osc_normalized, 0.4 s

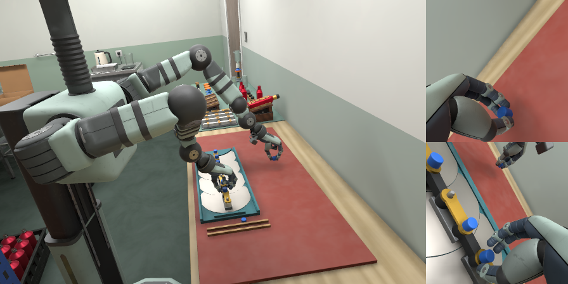R 397 104 877, 4 -3 -100, 91 42 2, 25, tips 12 21 104, 20 58 105, 6 59 105, -9 36 48. L 594 319 863, 2 0 -100, -99 -17 -2, 8, tips 13 -29 104, 21 -49 105, 6 -49 105, -8 -35 48. Base. Camera 466 -693 1434, -10 90 -43, 99 6 -10

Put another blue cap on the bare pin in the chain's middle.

[0.300, -0.170, 0.128, 0.013, 0.013, -0.002, 0.27, 0.000, 0.000, 0.000, 0.000, 0.000, 0.000, 0.000, 0.000, 0.000, 0.004, -0.008, 0.028, -0.488, -0.266, 0.090, -0.002, -0.024, 0.002, 1.00, 0.000, 0.000, 0.000, 0.000, 0.000, 0.000, 0.000, 0.000, 0.000, 0.000, -0.008, -0.007, 0.000, 0.000, 0.000]
